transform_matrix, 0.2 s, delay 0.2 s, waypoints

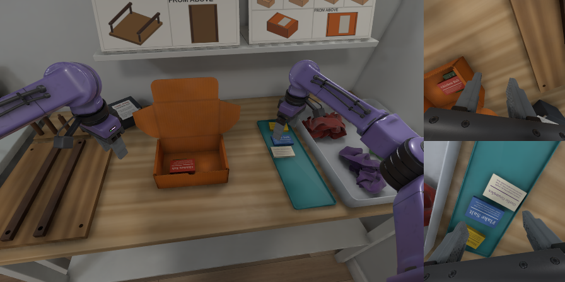R 632 -338 908, 0 0 -100, -59 81 0, 90. L 526 208 991, 9 0 -100, 59 81 5, 43. Base. Head -7 46. Camera 130 -10 1398, 69 -8 -72, -12 -99 0
right matrix: -0.811 -0.585 0.003 0.632 -0.585 0.811 -0.002 -0.338 -0.001 -0.003 -1.000 0.908; gripper: 0.090
left matrix: -0.803 0.589 0.088 0.526 0.591 0.806 -0.004 0.208 -0.073 0.049 -0.996 0.991; gripper: 0.043
base: 0.000 0.000 0.000
head: -0.122 0.798

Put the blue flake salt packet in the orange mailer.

right matrix: -0.962 -0.273 0.004 0.650 -0.273 0.962 -0.003 -0.346 -0.003 -0.004 -1.000 0.907
left matrix: -0.808 0.583 0.092 0.525 0.584 0.811 -0.007 0.208 -0.079 0.048 -0.996 0.991
base: 0.001 0.000 0.000
head: -0.124 0.798
